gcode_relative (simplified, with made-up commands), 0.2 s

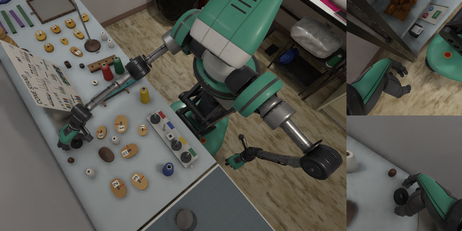R 770 -181 776, 1 0 -100, 99 -11 1, 68, tips 15 5 125, 24 88 125, 6 88 125, -10 40 66, -21 39 60. L 118 364 539, -33 8 -94, -91 25 34, 30, tips 15 -24 124, 24 -69 125, 7 -69 126, -10 -40 66, -22 -39 59. Base. Camera 617 266 1698, -31 -28 -91, -78 62 7

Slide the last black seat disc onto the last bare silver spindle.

T1 G91 G1 X-0.4 Y0.9 Z-1.6
T2 G91 G1 X0.0 Y0.0 Z0.0 A0.0 B0.0 C0.0 S30.8
